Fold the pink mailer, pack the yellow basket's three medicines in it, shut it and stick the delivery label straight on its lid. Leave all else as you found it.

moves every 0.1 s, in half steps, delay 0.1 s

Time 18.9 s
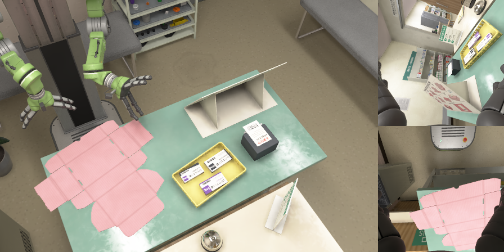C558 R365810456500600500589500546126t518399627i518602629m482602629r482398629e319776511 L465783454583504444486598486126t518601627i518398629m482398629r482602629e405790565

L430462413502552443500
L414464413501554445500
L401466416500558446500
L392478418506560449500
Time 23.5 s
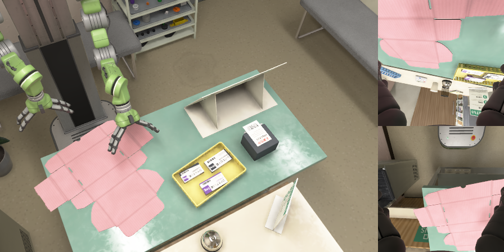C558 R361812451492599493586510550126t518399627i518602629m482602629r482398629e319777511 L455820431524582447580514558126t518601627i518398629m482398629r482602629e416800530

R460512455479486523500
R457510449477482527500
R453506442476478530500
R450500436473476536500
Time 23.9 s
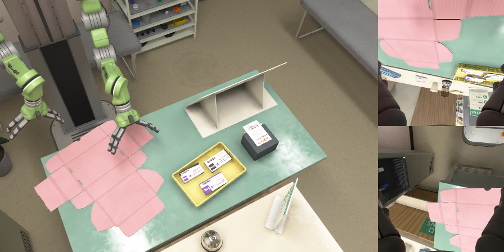C558 R351814440476594476575533557126t518399627i518602629m482602629r482398629e319779511 L454820431524582447580514558126t518601627i518398629m482398629r482602629e416800530

R448492431471474539500
R452484426469470543500e499512502
R456476424469468547500
R464466421469464552500
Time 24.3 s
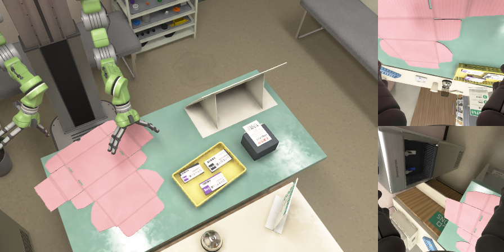C558 R341811424458577452548564560126t518399627i518602629m482602629r482398629e319782511 L455820431524582447580514558126t518601627i518398629m482398629r482602629e416800530

R474456419467462555500
R488450422467458560500 L499498502
R504444426469456565500
R525440430470452568500
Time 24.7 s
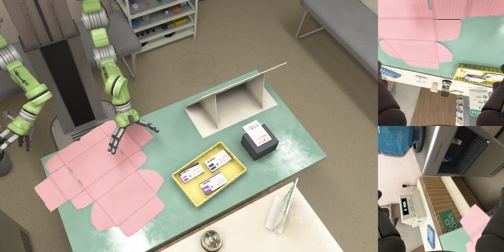C558 R338801406450544425499586551126t518399627i518602629m482602629r482398629e319786511 L454820431524582447580514558126t518601627i518398629m482398629r482602629e416800530

R544440437471450570500
R566444446473448571500
R585450456473446574500e499526502 Le501498498
R605460466475444579500
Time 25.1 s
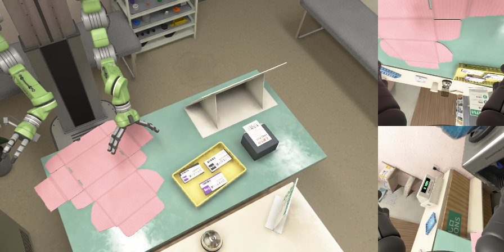C558 R351788393469506405442578524126t518399627i518602629m482602629r482398629e319790510 L454820431524582447580514558126t518601627i518398629m482398629r482602629e416800530

R619470478475444584500
R631478486476444587500
R635486495475446588500
R635494499471450591500
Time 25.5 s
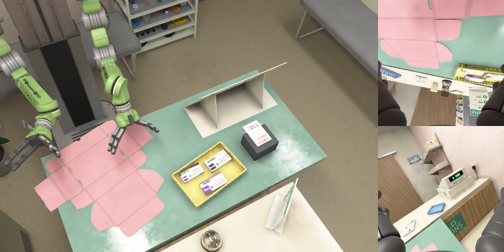C558 R378783389511483402406529484126t518399627i518602629m482602629r482398629e321792509 L454820431524582447580514558126t518601627i518398629m482398629r482602629e416800530

R631498504467454595500
R623502505463458598500
R614506505459460598500
R603512505455462596500
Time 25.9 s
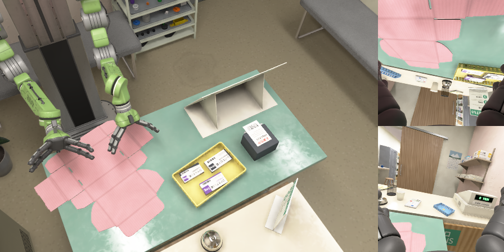C558 R406783390552481417419457460126t518399627i518602629m482602629r482398629e325795503 L454820431524582447580514558126t518601627i518398629m482398629r482602629e416800530

R588520504451464596500e525522456 Le501506498
R572526503448466593500e525500455 Le502504496
R561530504445462593500e525492452 Le501498498
R544538502447462590500
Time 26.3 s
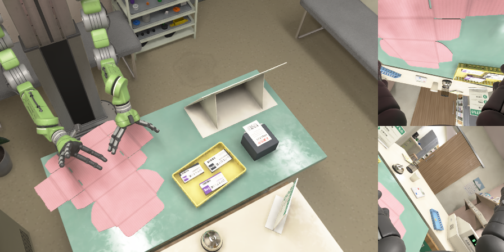C558 R422790391577499437476407472126t518399627i518602629m482602629r482398629e330798494 L455820431524582448580514558126t518601627i518398629m482398629r482602629e416800530

R525546499450464585500
R509552496453464579500
R496552491456464577500
R485550490461466572500
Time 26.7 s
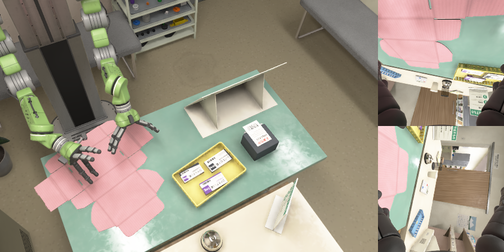C558 R425801390584527453535407508126t518399627i518602629m482602629r482398629e334796485 L454820431524582447580514558126t518601627i518398629m482398629r482602629e416800530

R475546487464466567500
R466542487468466562500
R458538485473468558500
R454532485474470554500
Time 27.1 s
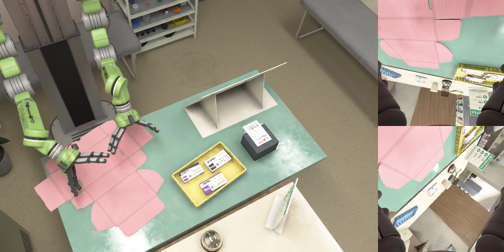C558 R419812387576554463565436541126t518399627i518602629m482602629r482398629e336792478 L454820431524582447580514558126t518601627i518398629m482398629r482602629e416800530

R451528486479470550500
R453522487483472545500
R454516488486476540500
R458512490489480535500
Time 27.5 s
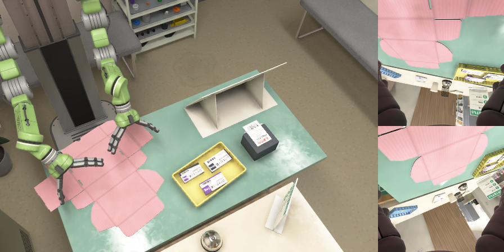C558 R409817384562572468571466562126t518399627i518602629m482602629r482398629e337788472 L454820431524582447580514558126t518601627i518398629m482398629r482602629e416800530

R462510492490482529500
R467506494493486523500
R473504495495488518500
R481502497497492514500
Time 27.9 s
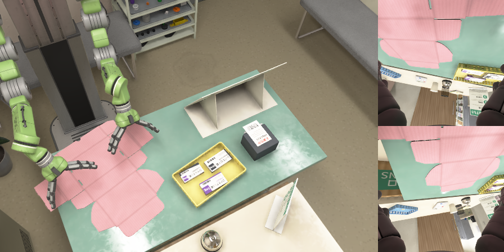C558 R401820382552580470568482571126t518399627i518602629m482602629r482398629e337786470 L454820431524582447580514558126t518601627i518398629m482398629r482602629e416800530

R489502499498496508500
R495498502
hold
R499498502500500500500
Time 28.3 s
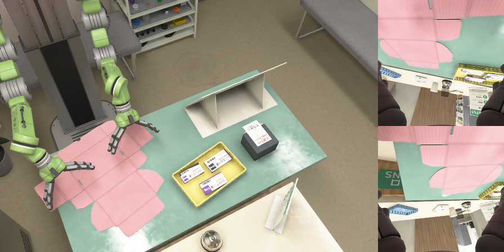C558 R400820382550582470567485573126t518399627i518602629m482602629r482398629e337786469 L454820431524582447580514558126t518601627i518398629m482398629r482602629e416800530

hold
R499500502t500503502i500497501m500497501r500503501 L499500502t500498502i500503502m500503502r500497502
R499514502t500508507i500491505m500491505r500509505 L499516502t500492507i500509506m500509506r500491506
R499532502t500512511i500487508m500487508r500513508 L500532500t500488510i500513509m500513509r500487509
R500540500t500512510i500487508m500487508r500513508 L500542500t500489509i500513508m500513508r500487508
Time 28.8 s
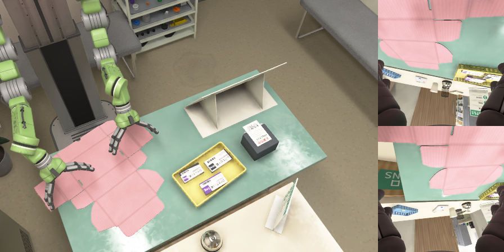C558 R400823382550582471567485573126t518406633i518594634m482594634r482406634e337786469 L454823430524582448580514558126t518594633i518405634m482405634r482595634e415801531

R500538500t500513509i500488508m500488508r500512508 L499538497t500488509i500511507m500511507r500489507
R499524502t500514508i500488508m500488508r500512508 L500524500t500488508i500509505m500509505r500491505
Rt500512507i500489507m500489507r500511507 L499508502t500488507i500511507m500511507r500489507
Rt500508505i500489506m500489506r500511506 Lt500490505i500511507m500511507r500489507
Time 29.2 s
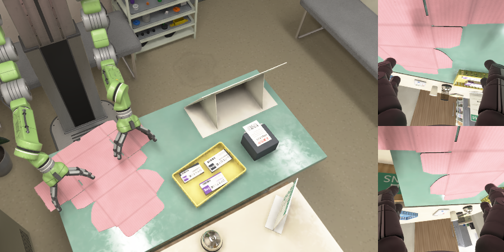C558 R400829381550582471567485573126t518423644i518580643m482580643r482420643e337788470 L455829430523582447580514558126t518579644i518418642m482418642r482582642e415802532

Rt500506503i500489504m500489504r500511504 Lt500492503i500511505m500511505r500489505
R499498502t500506501i500489502m500489502r500511502 Lt500494502i500512503m500512503r500488503
Rt500506500i500489501m500489501r500511501 Lt500495501i500511501m500511501r500489501
Rt500505499i500490500m500490500r500510500 Lt500496500i500511500m500511500r500489500
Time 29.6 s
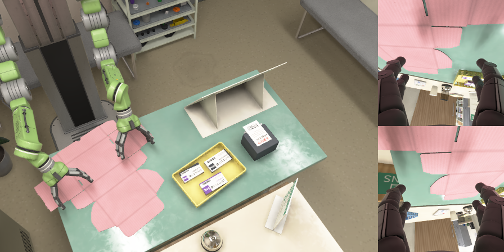C558 R400829381550582470567485573119t518431647i518566647m482566647r482434647e337788470 L455829430524582447580514558122t518570647i518433647m482433647r482567647e415802532

R499496502t500505500i500496500m500496500r500504500 Lt500495500i500504500m500504500r500496500
Rt500505500i500501500m500501500r500499500 Lt500493500i500504500m500504500r500496500
Rt500507502i500487502m500487502r500513502 Lt500498501i500505501m500505501r500495501
Rt500499500i500499500m500499500r500501500 Lt500487502i500525501m500525501r500475501
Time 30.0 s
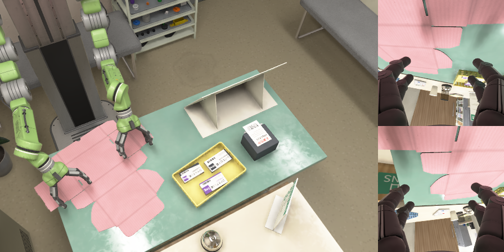C558 R400829381550582470567485573107t518438647i518561648m482561648r482439648e337788470 L455829430524582447580514558108t518563647i518439647m482439647r482561647e415802532

Rt500502499i500500499m500500499r500500499 Lt500499499i500500499m500500499r500500499
R499502502t500513500i500485500m500485500r500515500 L499502502t500498499i500501500m500501500r500499500
R499516502t500502499i500501499m500501499r500499499 L499518502t500503498i500488498m500488498r500512498
R498536504i500504499m500504499r500496499 L499536502
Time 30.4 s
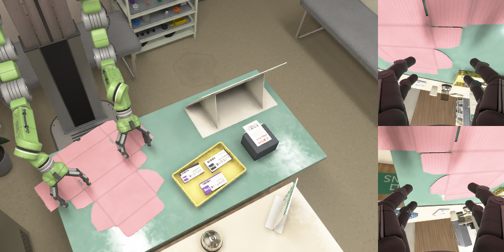C558 R400830381550582470567485573088t518446648i518550648m482550648r482450648e337788470 L455830430524582447580514558099t518560647i518445647m482445647r482555647e415802532

R498548504t500494499 L501550503i500495499m500495499r500505499
R498552504 L501552503
R501542503 L501544503
R501534503 L499532502
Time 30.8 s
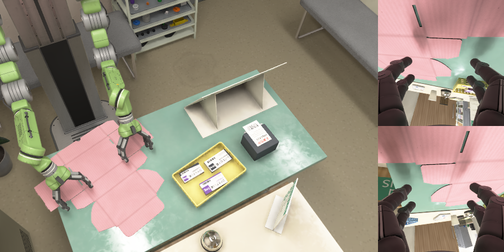C558 R400840382550582471567485573103t518440647i518560647m482560647r482440647e337790471 L455840430523582448580514558104t518560647i518440646m482440646r482560646e414804534

R499524502 L499524502
R499518502 L498520504
R499516502 L499516502
R499514502 L499516502
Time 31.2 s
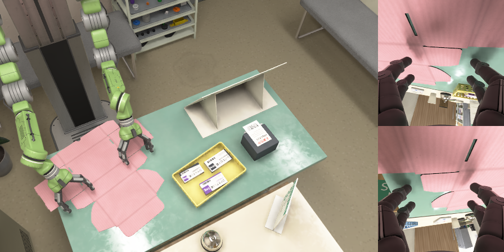C558 R400845381550582470567485573104t518440647i518560647m482560647r482440647e337791471 L455845430524582447580514558104t518560647i518440646m482440646r482560646e414804535

R499510502
L499508502499500502500
hold
L501508503
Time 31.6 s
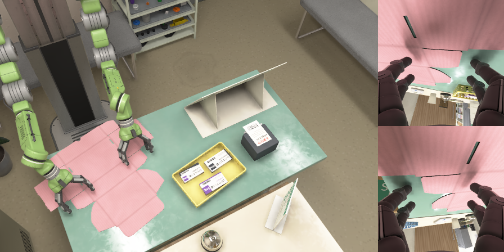C558 R400845381549582470567486573103t518441646i518560647m482560647r482440647e337791470 L455845430524581447580514558104t518560646i518440646m482440646r482560646e414804535

R500506504t501499500 L499508502
R501506512 L490508502t501500500
R500504522t501499500 L480506503
R500504531 L473504504t502499501
R499504533 L471504508t502497501
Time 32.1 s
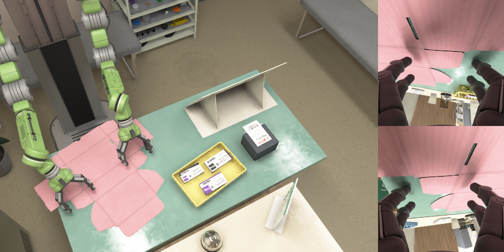C558 R400845384549582470567487573106t518438646i518560647m482560647r482440647e336793474 L453846430524582447580513558107t517563646i518440646m482440646r482560646e413805536

R497502537504502500500 L472504510500502504500
R492502538505504503500t501502501 L477504515502502505500t502495501
R486504540507508504500 L481504520504506506500
R482504545509510505500t501503501 L487504525507508508500t502496501
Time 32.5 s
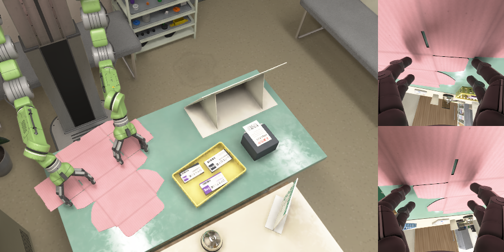C558 R399845390547583470569487571106t518438646i518560647m482560647r482440647e334795479 L448845432523582448581514557105t518561647i518440646m482440646r482560646e412805538

R480504548509510505500 L490504529507510508500
R477504549509510505500 L490504529507510508500
R478504547511510505500t502504500 L490504529507508508500
R478504547512510504500 L490506529507508508500
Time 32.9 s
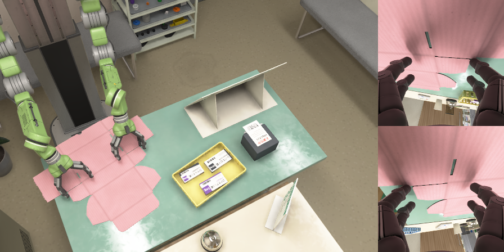C558 R394845399542586470574486565105t518439647i518560647m482560647r482440647e332797486 L446845437516586451585514551103t519559647i518440646m482440646r482560646e412805540

R478504547510510503500 L488506528507510508500t501500500
R478504547509510505500 L488506528507510508500
R478504547511510505500t500502501 L490506529507508508500
R478504547512510504500 L490506529509508509500t501500500
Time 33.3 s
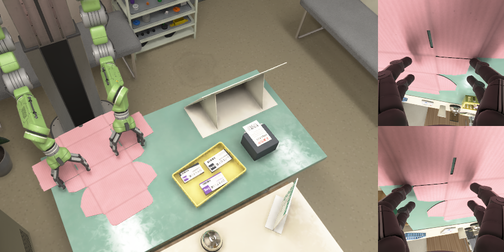C558 R390846408537589472579486559103t519440646i518560647m482560647r482440647e329798493 L443845442509589454587515546103t519559647i518440646m482440646r482560646e412805542

R479504545510510503500 L487506529510510507500t501501499
R479504545510510503500 L487506529508510506500
R480504544510508503500t501501500 L488506528508508506500t501501500
R482506540510508503500 L490504524505506507500
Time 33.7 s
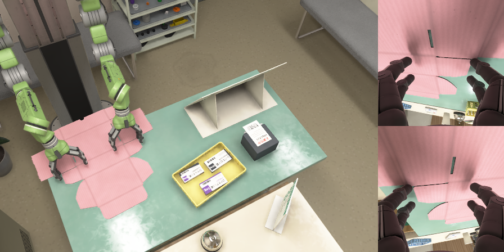C558 R385846417532591475583485553102t518441647i518560647m482560647r482440647e326798499 L441846447503591459590515541104t519560646i518440646m482440646r482560646e411805543

R488504528t501500500 L492504516504504505500
L495504509503502504500
R497504505t500499500
hold
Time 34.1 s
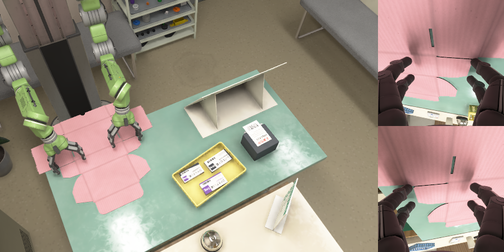C558 R383846421531592477585484550102t519441647i518560647m482560647r482440647e325798501 L440846450500592462591516539105t519561646i518440646m482440646r482560646e411805543

R498504504502502501500
R500504504497504510500t501498500 L498504504504494493500t500499500
R503502504491506518500 L497504505509490482500
R504498505489508521500 L496500507511488479500
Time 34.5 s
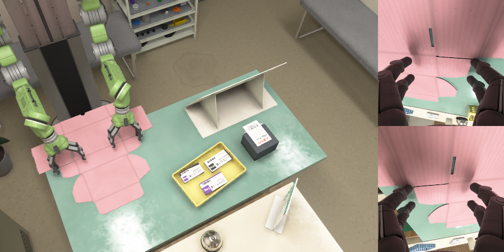C558 R383846421525594475587489549103t519441647i518560647m482560647r482440647e326798501 L440846450505593464590511541104t519560646i518440646m482440646r482560646e411805543

R504498505487508520500 L497498505511488479500
R503504504491506513500t499500500 L498504504507492486500
R501510503497502505500 L499510502
R503508495 L502508496
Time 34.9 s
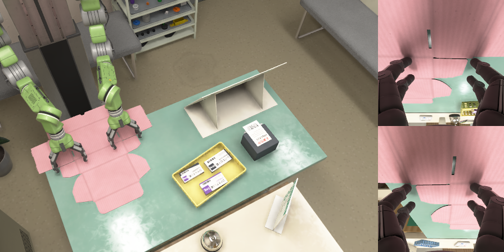C558 R384847422513594468589503545104t519440647i518560646m482560647r482440647e327798501 L440847451519594471588497548104t519560646i518440646m482440646r482560646e410804542

R506506488 L505506489
R509506482 L509506482
R509504482 L510504480501500498500
R509504482 L509504482
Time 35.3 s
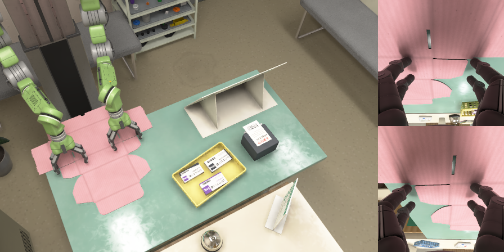C558 R385847419513594469589503546105t518440647i518560646m482560647r482440647e329797498 L441847448518594471588498547105t519560646i518439646m482440646r482560646e411804539

R508504484 L509504482i500501501
R505504489i500499501
L502504496
Li500502501
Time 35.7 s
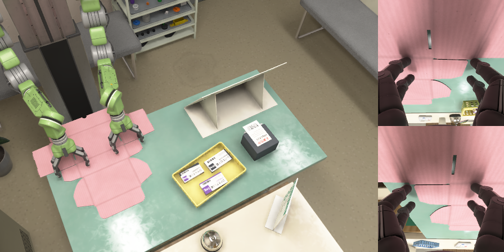C558 R387847416513594469589502546105t518440647i518561646m482560647r482440647e331797496 L443847445518594471588498547105t519560646i518439646m482440646r482560646e411803536

hold
R499502497500500500500 L502502501500500500500t500498500i500504501m500503500r500497500
R496482494507498490500 L505484498496504512500t500492500i500509500m500508500r500492500
R492458494516496477500i500498501 L508464497493510523500t500489500i500513500m500512500r500488500
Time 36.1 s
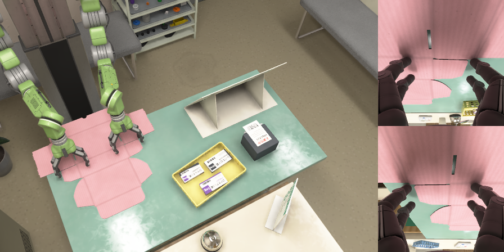C558 R386847416516594471589499546105t518440647i518561647m482560647r482440647e331797495 L443847445514594470589501546099t519557646i518442647m482443646r482557646e412803536

R488450514522510471500i500499500 L488454501501510525500t500490500i500512500m500512500r500488500
R482464540521528472500 L458460508512506520500i500505500m500505500r500495500
R480478557518542478500i500501500 L425472511526502511500t500496500i500505500m500504500r500496500
R480488566515550483500 L403486513536498505500t500505500i500505500m500506500r500494500
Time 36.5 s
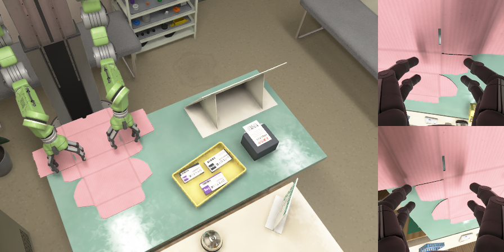C558 R384839422531593480593476529104t518440647i518560647m482560647r482440647e325795500 L436839446499597477590511543079t519547646i518453646m482453646r482547646e414799532

R482494567516552486500 L401500513538498499500t500492500i500524497m500524497r500476497
R482496565517552484500 L416512511534498499500t499500500i500501500m500501500r500499500e479480458
R484496566517552484500 L447530507521498499500t500497500e486496475
R483496568516552486500 L478548504509500500500t500501500e492508494
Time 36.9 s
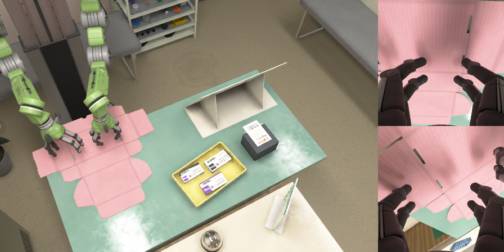C558 R380838436533592479593464490105t518440647i518561647m482560647r482440647e318795512 L419842448500600499589500546069t518545647i518460646m482461646r482539646e410796524

R483494568516554486500 L494548504e498512504
R483494568514554485500 L498534504e501510503
R483496568514552485500 L499526502e501508503
R482496567517552484500 L501524503e501510503
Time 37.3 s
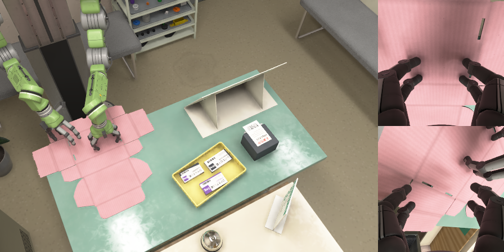C558 R377836450534591475577458452105t518440647i518561647m482560647r482440647e308792525 L418849448500600499589500545073t519545647i518456646m482456646r482545646e409798525

R481496567517552484500 L500524504
R485498564517552484500 L501524503i500499501r500500501
R487512561514550485500 Lm500498501
R488530554514546487500 Li500498501
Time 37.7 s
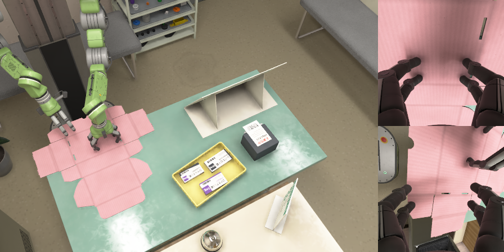C558 R373836464535590472548458423105t518440647i518561647m482560647r482440647e296787533 L418849448500600499589500545073t519545646i518456646m482456646r482545646e409798524

R491554536509532491500 Li500498502
R498568513503516495500
R509558487 Li500497502m500497501r500499502
R519532467 Lt499499500
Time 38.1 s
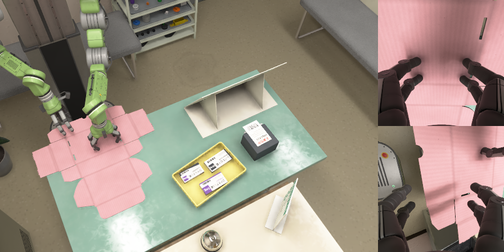C558 R372848468534589470534458416105t518440647i518561647m482560647r482440647e291788534 L418849448500600498589501545073t519545647i518457646m482457647r482545646e410798524

R521498459 Lm500496500
R518470464502498501500 Lt500499500i500496501
R516452468504498502500
R518444469505500503500 Lm500499500
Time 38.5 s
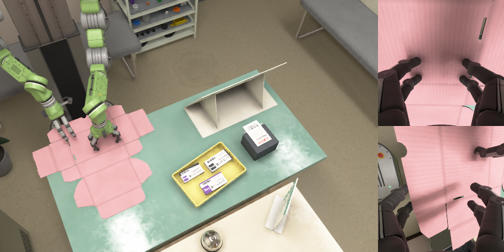C558 R375844461534590471535460416109t518435646i518561647m482560647r482439646e298790531 L418849448500600498589501546073t518545647i518456646m482453647r482545647e409798524

R524440463507500504500t500506501 Li500496501m500501500
R528444454508500502500t501508501 L501526507m500502500
R533454445506500501500t501509501r500503501
R535466439t501510502
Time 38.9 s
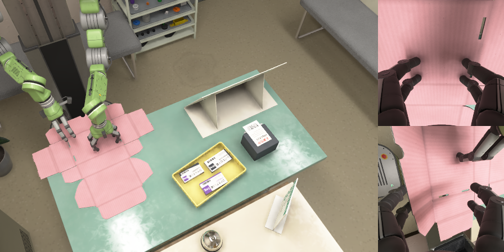C558 R379833453533592476537465414109t518435645i518561647m482560647r482439646e308790523 L418849448500600498589500546073t518544647i518455646m482455647r482545647e409798524

R536484438t501508502m500499501r500503501
R535500435t500507502i500494501m500493501r500509501 Lt500501500
R534518439t500508501i500488501m500487501r500515501
R531532444t500507501i500488501m500487501r500516502
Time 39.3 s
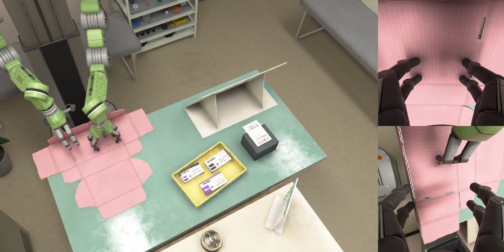C558 R386833441532592477537466414097t519442647i518556648m482554647r482441646e317791513 L418849448500600498589500546074t518545647i518455646m482455647r482545647e409798524

R523538455t500502500i500496500m500495500r500509501 Li500497502r500500501
R516534468t500501500i500499500m500501500r500507501
R509530482t500494499i500510499m500512499r500501501
Rt500495499m500512499
